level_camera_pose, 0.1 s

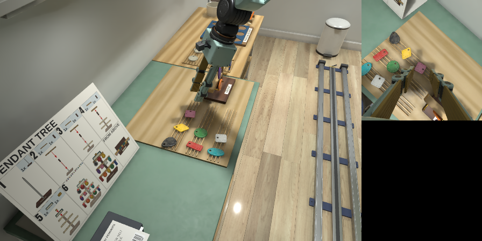R 67 670 893, -31 95 0, -24 -8 97, 50. Base. Camera 1656, 0 68 73, 100 0 0
R517667473469595500476492597050 B500500500

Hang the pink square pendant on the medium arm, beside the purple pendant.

R513673473479598501488497599050
